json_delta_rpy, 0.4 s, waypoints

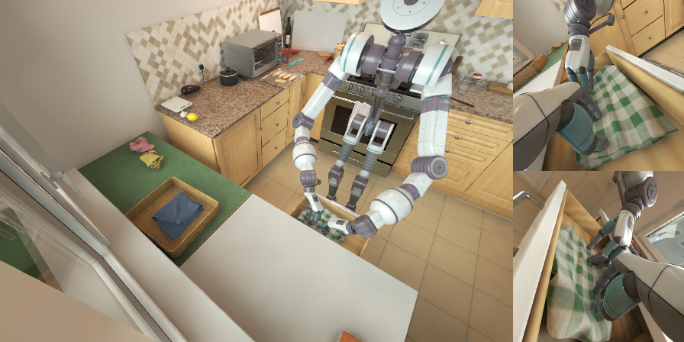R 707 -8 685, 37 -1 -93, 46 87 18, 13, tips 21 41 153, 30 74 154, 5 75 154. L 712 136 684, 0 -2 -100, 0 100 -2, 42, tips 21 -27 154, 30 -89 155, 6 -90 154. Base. Camera 1465 237 1859, -54 -45 -71, -62 79 -4

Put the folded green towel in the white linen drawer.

{"right": {"position": {"x": 6.6, "y": 0.3, "z": -2.4}, "rotation": {"roll": 0.3, "pitch": 0.0, "yaw": 0.0}, "thumb": {"thumb_x": 5.5, "thumb_y": -0.3, "thumb_z": 1.2}, "index": {"index_x": 0.0, "index_y": 0.2, "index_z": 0.1}, "middle": {"middle_x": 0.5, "middle_y": -0.3, "middle_z": 0.1}}, "left": {"position": {"x": 3.1, "y": -0.1, "z": -2.8}, "rotation": {"roll": -0.5, "pitch": 0.1, "yaw": -0.1}, "grip": 0.35, "thumb": {"thumb_x": -0.1, "thumb_y": -0.4, "thumb_z": -0.3}, "index": {"index_x": 0.0, "index_y": -0.1, "index_z": 0.0}, "middle": {"middle_x": 0.0, "middle_y": -0.3, "middle_z": 0.0}}, "base": {"forward": 0.1, "left": 0.0, "turn_left": 0.0}}
